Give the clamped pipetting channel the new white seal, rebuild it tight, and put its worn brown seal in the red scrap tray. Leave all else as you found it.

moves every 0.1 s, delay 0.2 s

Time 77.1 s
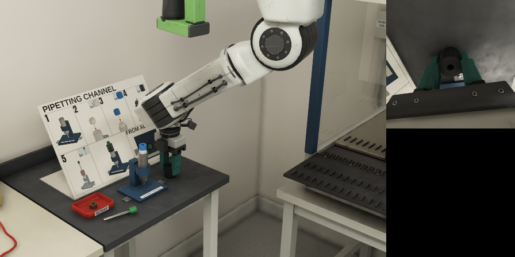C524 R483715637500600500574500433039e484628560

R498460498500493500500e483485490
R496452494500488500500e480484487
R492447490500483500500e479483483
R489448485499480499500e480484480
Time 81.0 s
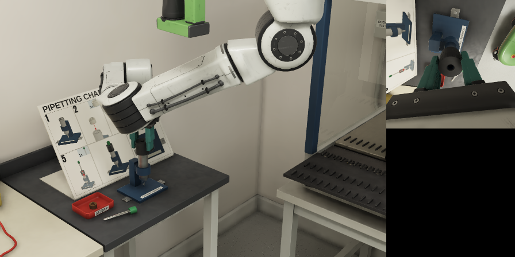C524 R464682612500600500588500453039e466618530

R500501500500558500500
R500501500500558500500
R500500500500558500500e495488502
R500500500500558500500
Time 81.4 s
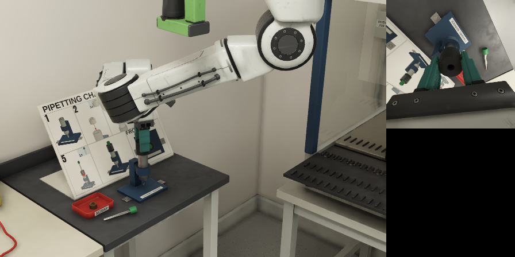C524 R464682612500600500525500403039e463612531

R500500500500558500500e495487503
R500500500500558500500
R500500500500558500500
R500500500500558500500e497490503
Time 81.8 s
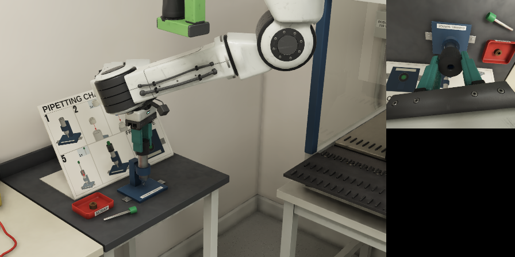C524 R464682612500600500444500417039e461608531

R500500500500558500500
R500500500500557500500
R500500500500557500500e498492503
R500500500500558500500
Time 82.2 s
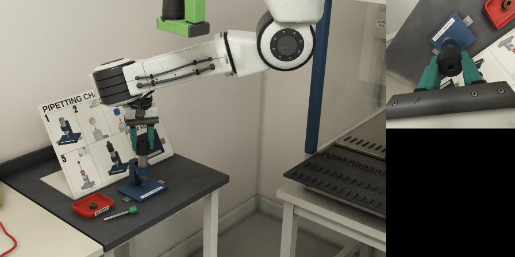C524 R464682612500600500401500485039e460604532

R500500500500558500500
R501500500500558500500e498492503
R501500500500558500500
R501500500500558500500
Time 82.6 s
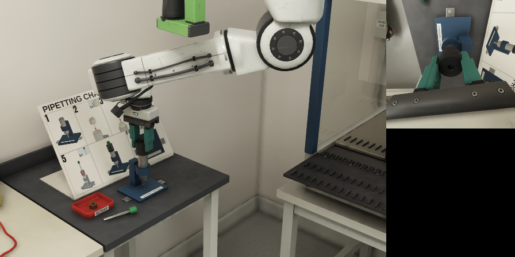C524 R464682612500600500422500563039e459601533

R501500500500558500500e499493503
R501500500500558500500
R501500500500558500500
R501500500500558500500e499495502
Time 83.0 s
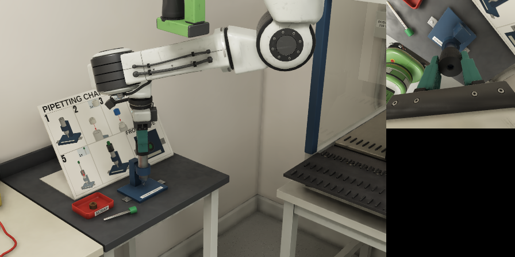C524 R464682612500600500495500600039e459598534

R501500500500558500500
R501500500500558500500e499494502
R500500500500556500510
R500500500500543500509
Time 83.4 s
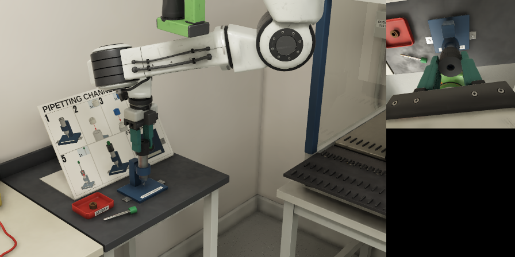C524 R464682612500600500571500571039e458596535

R500500500500529500500
R501500500500515500500
hold
hold
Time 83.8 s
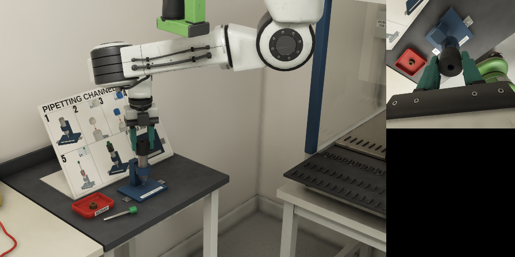C524 R464683613500600500597500523045e458595535

hold
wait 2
R500500500500475500500e500499500
R500500500500450500500
R500499500500439500500e500502499
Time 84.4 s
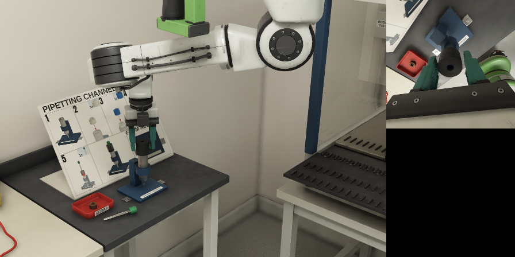C524 R464683613500600500598500521048e458595535

R500499500500438500500
R500499500500438500500
R500500499500437500500e501505498
R500500500500437500500
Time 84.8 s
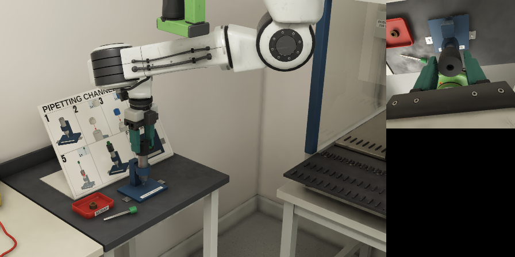C524 R464682613500600500554500584048e458596535

R500500500500438500500
R500500500500438500500e501506499
R500499500500438500500
R501499500500438500500e501505499
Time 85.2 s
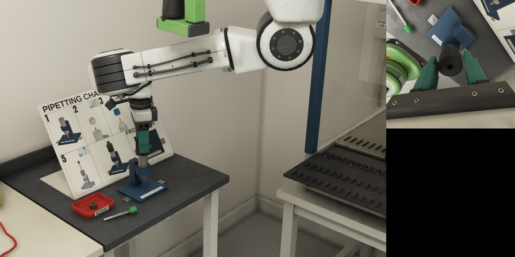C524 R464683613500600500467500595048e459599534

R501500500500438500500
R500500500500438500500
R500500500500438500500e502507498
R500500499500438500500
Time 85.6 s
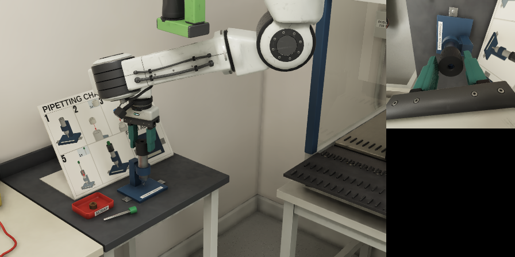C524 R464683613500600500406500534048e459602533

R500499500500438500500
R500500500500438500500e503509498
R500500500500438500500
R500499500500438500500e503509498
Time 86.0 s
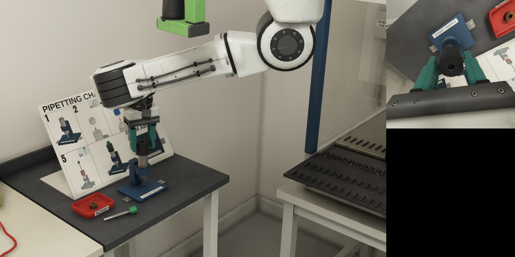C524 R464683613500600500415500447048e461606532

R501500500500437499500
R500500500500437500500e504510498
R500500499500441500483
R500499500500455500500
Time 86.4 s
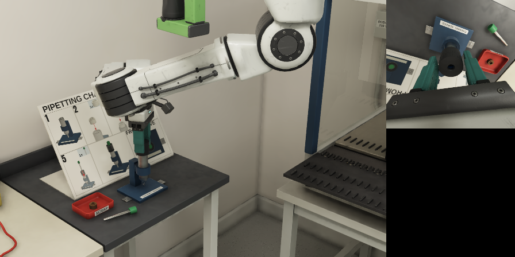C524 R464682613500600500488500401048e462610531

R501500500500470500500
R500499500500485500500
R500499500500495500500
hold
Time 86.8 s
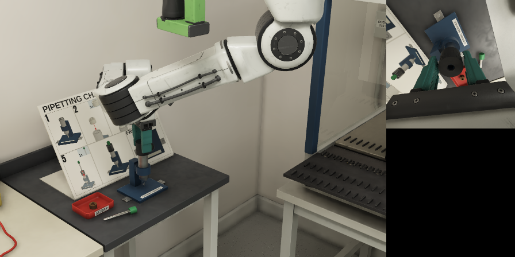C524 R464683613500600500553500415042e464614530

hold
hold
R500499500500500500490
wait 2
R500500500500525500500e496491501
R500500500500550500500
R500500500500562500500
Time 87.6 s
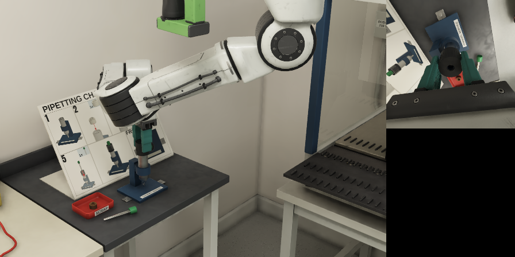C524 R464683613500600500557500418038e464614530

R500500500500563500500e495487502
R500500500500563500500
R500500500500562500500e496487503
R500500500500562500500
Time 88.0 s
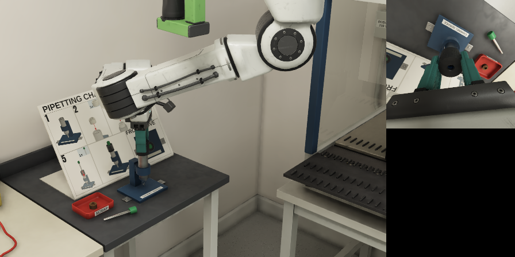C524 R464683612500600500481500402038e462609531

R500500501500562500500
R500500501500562500500e497490503
R500500501500562500500
R500500501500563500500e497490503
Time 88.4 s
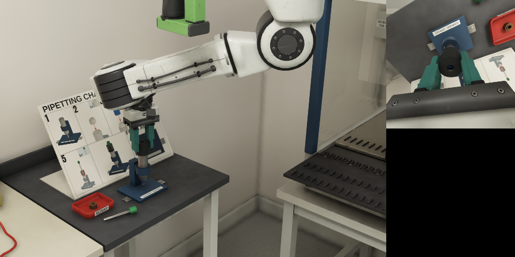C524 R464683612500600500411500453038e461605532

R500500501500563500500
R500500501500562500500e498491503
R501500501500562500500
R501500501500563500500
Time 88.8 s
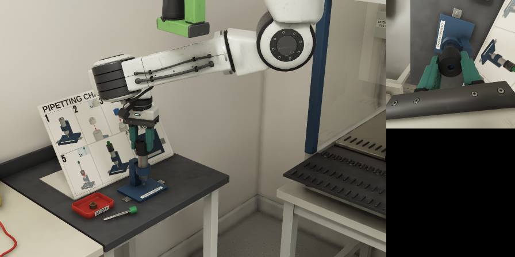C524 R464683612500600500409500541038e459601533

R501500501500563500500e499493503
R501500500500562500500
R501500500500562500500e499493504
R501500500500562500500
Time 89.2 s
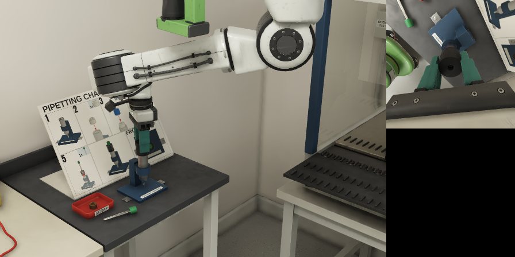C524 R464683612500600500475500597038e459598534

R501500500500562500500e499494503
R501500500500563500500
R501500500500560500510
R501500500500546500500e499495501
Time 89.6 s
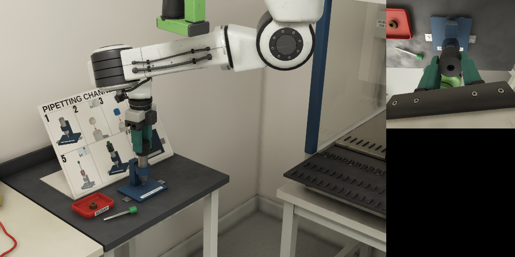C524 R464683613500600500559500580038e458596535

R501500500500530500500
R500499500500515500500
hold
hold
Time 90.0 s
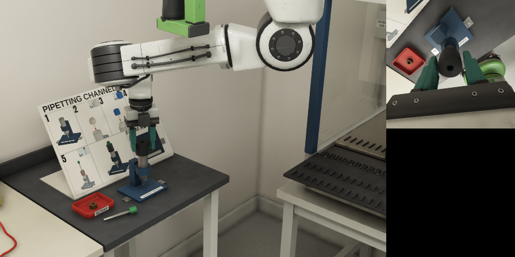C524 R464683613500600500597500525048e458594536

R500500499
hold
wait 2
R500500500500475500500
R500500500500450500500e501504500
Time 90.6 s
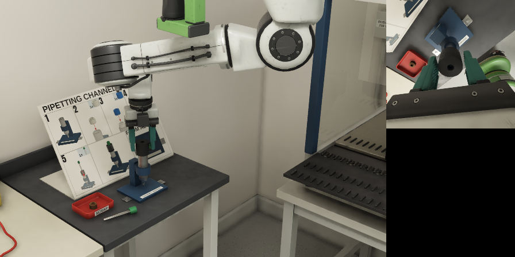C524 R464683612500600500598500521048e458594536

R500500500500439500500
R500499500500438500500e500502499
R500499500500438500500
R500499500500438500500
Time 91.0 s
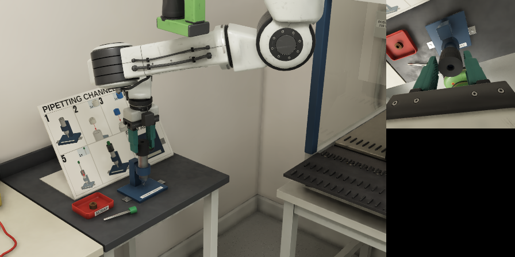C524 R464683613500600500571500570048e458596535

R501500500500438500500e501505497
R500500500500438500500
R500500500500438500500
R500500500500437500500e502508499
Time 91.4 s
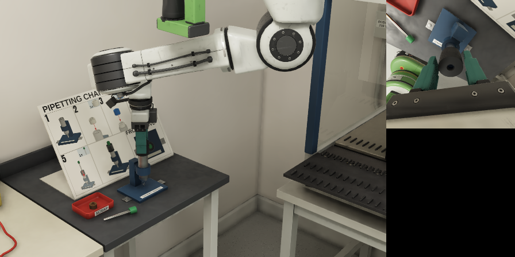C524 R464683612500600500489500599048e459598534

R501499500500438500500
R501499500500438500500e501504499
R500500499500438500500
R500499500500438500500
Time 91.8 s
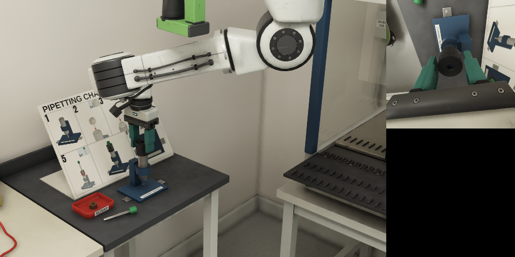C524 R464683613500600500416500554048e459601533

R500500500500438500500e503510498
R500500500500438499500e502507499
R500500500500438500500
R501500500500437500500
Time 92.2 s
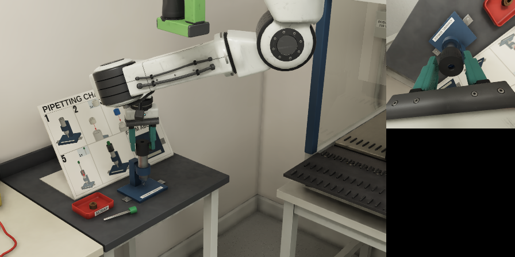C524 R464683613500600500405500468048e460604532

R501500500500437500500e504511498
R500500500500438500500
R500499500500438500500e503508498
R500499500500441500483
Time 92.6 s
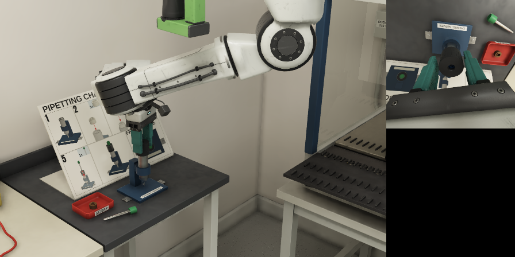C524 R464683613500600500467500406048e462609531

R500499500500454500500
R500500500500470500500
R500500500500485500500
hold
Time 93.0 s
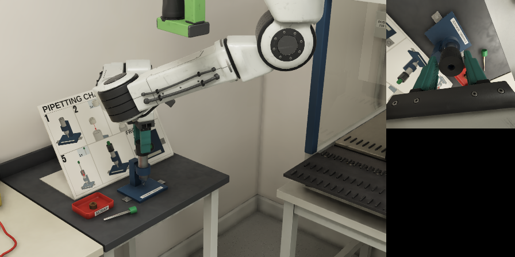C524 R464683613500600500545500411048e463613531

hold
hold
hold
R500500500500525500490e497492500
R500500500500550500500
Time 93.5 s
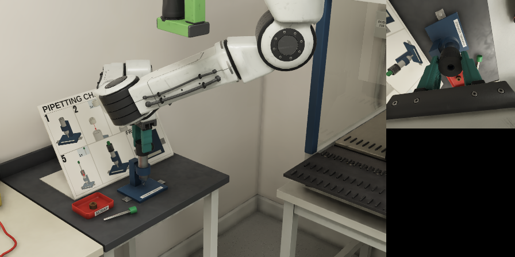C524 R464683612500600500557500418039e464614531

R500500500500562500500e495488502
R500500500500562500500
R500500500500562500500e495487502
R500500500500562500500
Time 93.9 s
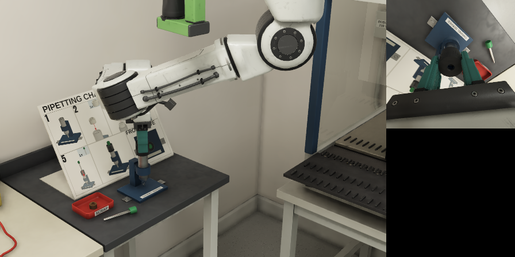C524 R464683612500600500503500400039e462610531

R500500500500563500500e496488503
R500500500500563500500
R500500500500562500500
R500500500500562500500e498491503
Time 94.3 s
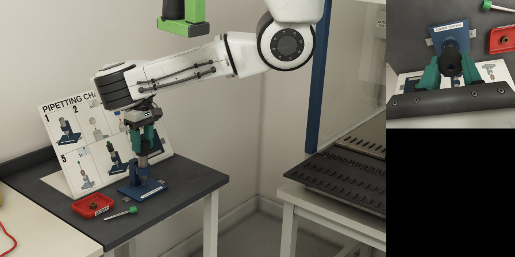C524 R464683612500600500424500435039e461605532

R500500500500562500500
R500500500500562500500e498491503
R501500500500562500500
R501500500500563500500e498492503
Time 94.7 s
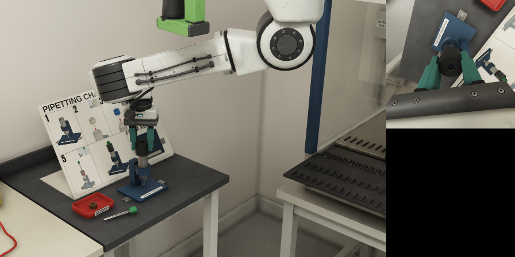C524 R464683612500600500402500519039e460602533

R501500500500563500500
R500500500500562500500
R500500500500562500500e499494504
R500500500500562500500
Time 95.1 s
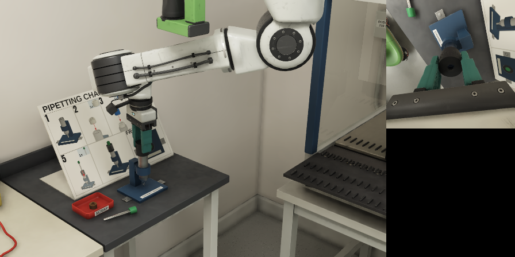C524 R464683612500600500454500589039e459599534

R501500500500562500500e499493503
R501500500500562500500
R500500500500563500500
R500500500500560500510e499494502
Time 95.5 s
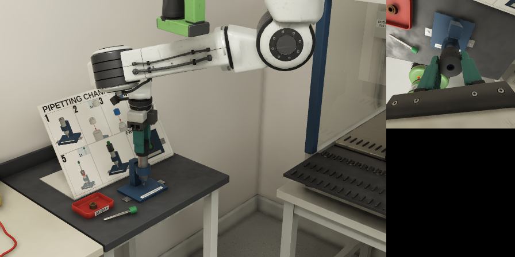C524 R464683612500600500540500592039e458596535

R500500500500546500509
R500500500500530500500
R500500500500515500500
hold
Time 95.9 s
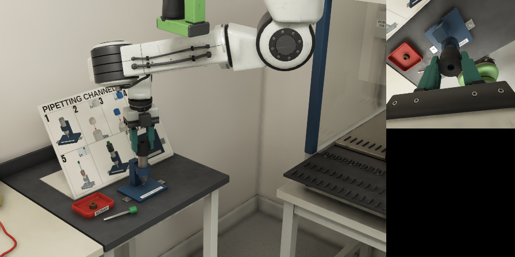C524 R464683612500600500594500534039e458594536

hold
hold
hold
R501499500500475500500
R501499500500450500500e500502499
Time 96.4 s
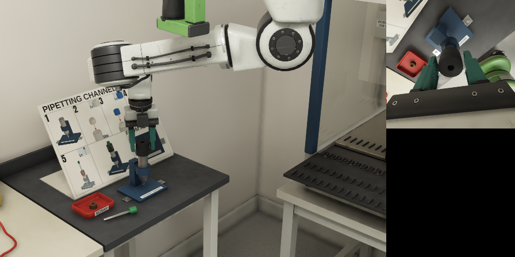C524 R464683613500600500598500521048e458595536

R500500500500439500500
R500500500500438500500
R500500500500438500500e501504498
R500499500500438500500
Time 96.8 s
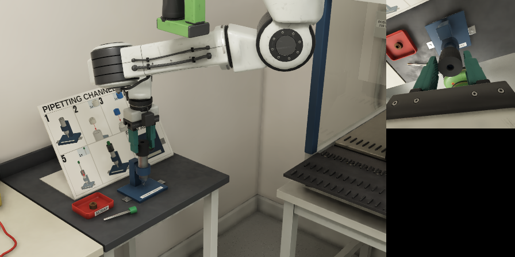C524 R464683613500600500571500570048e458596535

R500500500500438500500e501504499
R500500499500437500500
R500499500500437500500e501505499
R500500500499438500500
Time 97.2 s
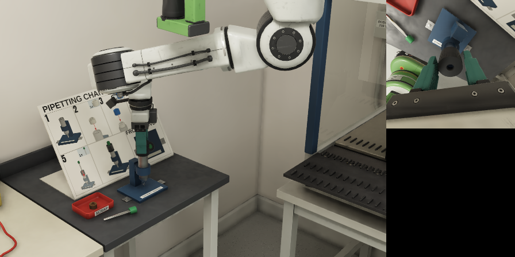C524 R464683613500600500490500599048e459598534

R501500500499438500500
R501500500500438500500e501506498
R500499500500438500500
R500499500500438500500
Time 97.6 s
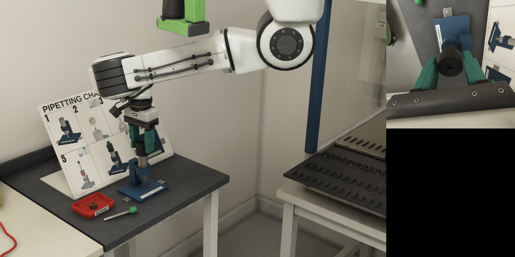C524 R464683613500600500415500553048e459601534

R500500500500438500500e502507498
R500500499500438500500
R500499500500438500500
R501500500500438500500e503510498
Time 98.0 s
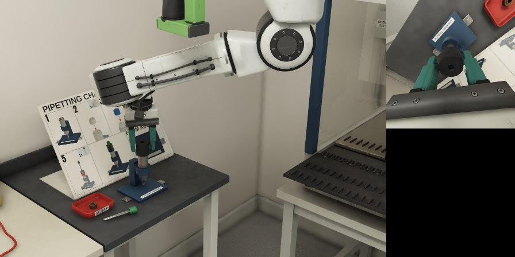C524 R464683613500600500405500467048e460604533

R501500500500438500500
R500500500500438500500e504510498
R500500500500438500500
R500499500500440500483e504510498
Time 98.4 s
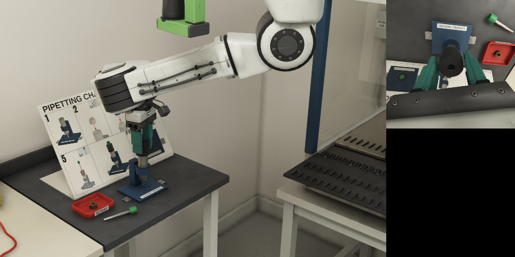C524 R464683613500600500466500406048e461608531

R501500499500454500500
R500499500500470500500
R500500500500485500500
hold
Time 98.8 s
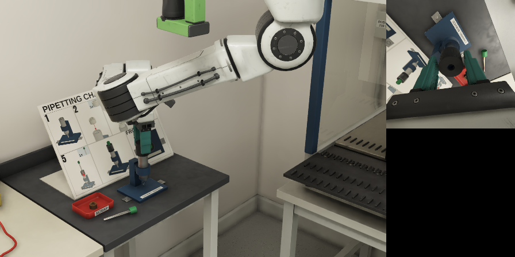C524 R464683612500600500545500411048e463612531

hold
hold
hold
hold
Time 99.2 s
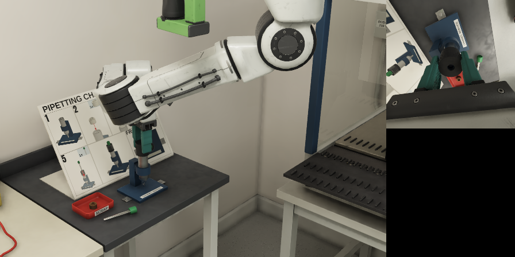C524 R464683612500600500557500418038e464613530

R500499500500525500490e497493501
R500500500500550500500
R500500500500561500500e495487503
R500500500500562500500
R500500500500563500500e496488503
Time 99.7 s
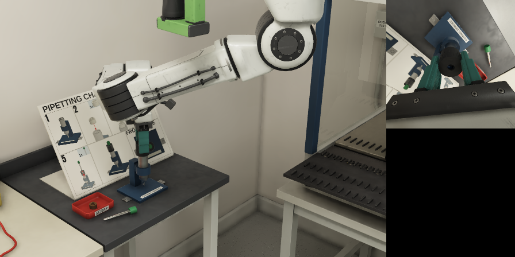C524 R464683612500600500515500401038e463611531

R500500500500563500500
R500500500500562500500e496489503
R500500500500562500500
R500500500500562500500e497490503
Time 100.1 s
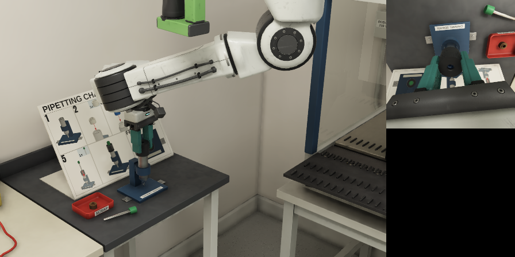C524 R464683612500600500432500427038e461607532

R500500500500562500500
R500500500500562500500e498491503
R500500500500562500500
R500500500500563500500e498492503
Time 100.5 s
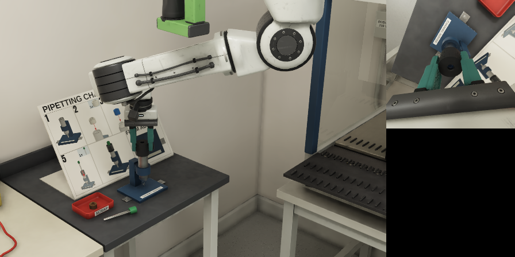C524 R464683612500600500400500508038e460603533

R501500500500563500500
R501500500500562500500e499494502
R501500500500562500500
R500500500500562500500e499493504
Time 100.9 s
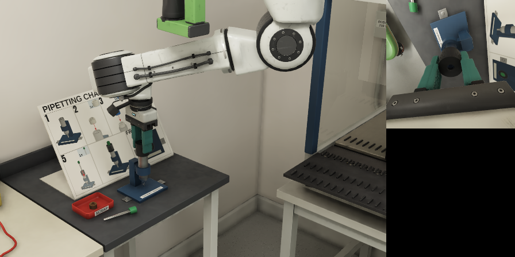C524 R464683612500600500444500583038e459600534

R500500500500562500500
R500500500500563500500e499494503
R500500500500563500500
R501500500500562500500e499494502
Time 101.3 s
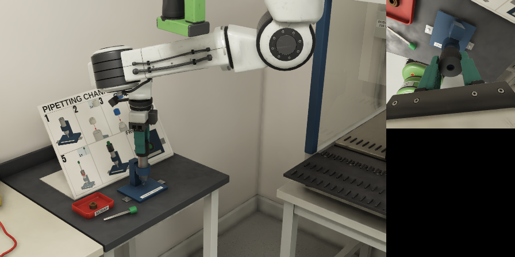C524 R464683612500600500530500596038e459597535

R501500500500559500510
R501500500500546500500
R500499500500530500500
R500499500500515500500
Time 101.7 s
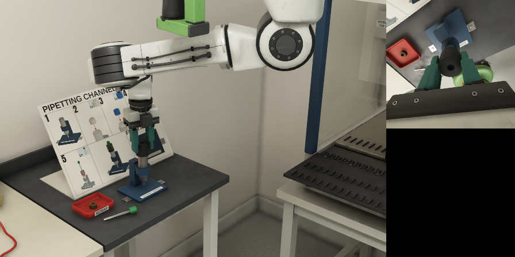C524 R464683612500600500592500540038e458595536

R500500500
hold
hold
hold
